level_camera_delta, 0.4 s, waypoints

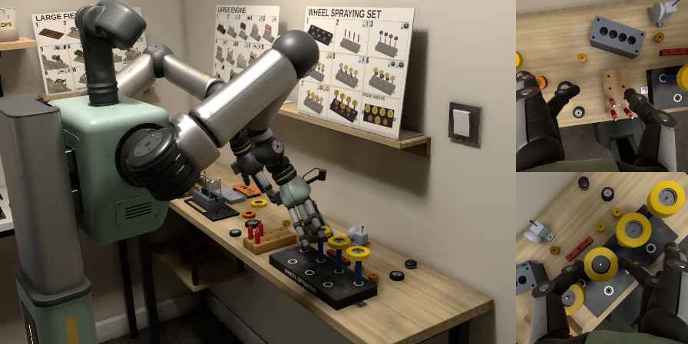R 123 599 1384, 50 86 -11, -19 -1 -98, 50, tips 0 -36 145, 23 91 138, 0 31 147, -23 91 138. L -3 578 1600, 39 91 15, 33 1 -94, 68, tips 0 44 145, 23 -98 133, 0 -42 147, -23 -103 129. Base. Camera 718, -2 31 95, 100 5 0

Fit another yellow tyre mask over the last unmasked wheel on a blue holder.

R500503500500500500485t500504500i500500500m500495499r500500499 L499500499500499501499t500499500i500495495m500501500r500500500 B500500500
